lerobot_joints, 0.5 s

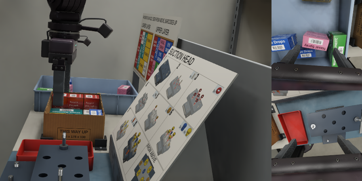R joints 110 73 -118 113 -80 2 129, 408 -347 221, 0 0 -100, 0 -100 0, 110. L joints 99 77 -125 122 -65 -13 -54, 342 326 127, 1 0 -100, -10 -99 0, 89. Torso joints 828. Base. Camera 491 -1118 409, 10 97 -22, 99 -8 9
{"right_j1.pos": 109.7, "right_j2.pos": 72.8, "right_j3.pos": -117.5, "right_j4.pos": 113.3, "right_j5.pos": -79.7, "right_j6.pos": 1.8, "right_j7.pos": 129.3, "right_grip.pos": 100, "left_j1.pos": 98.7, "left_j2.pos": 76.5, "left_j3.pos": -125.4, "left_j4.pos": 121.5, "left_j5.pos": -65.2, "left_j6.pos": -12.6, "left_j7.pos": -54.3, "left_grip.pos": 81, "t1.pos": 828.0, "forward.pos": 0.0, "left.pos": 0.0, "turn_left.pos": 0.0}

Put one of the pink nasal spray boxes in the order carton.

{"right_j1.pos": 109.8, "right_j2.pos": 72.9, "right_j3.pos": -117.5, "right_j4.pos": 113.4, "right_j5.pos": -79.9, "right_j6.pos": 1.9, "right_j7.pos": 129.3, "right_grip.pos": 100, "left_j1.pos": 94.5, "left_j2.pos": 76.9, "left_j3.pos": -123.7, "left_j4.pos": 120.1, "left_j5.pos": -63.5, "left_j6.pos": -14.2, "left_j7.pos": -61.7, "left_grip.pos": 81, "t1.pos": 826.9, "forward.pos": 0.0, "left.pos": 0.0, "turn_left.pos": 0.0}
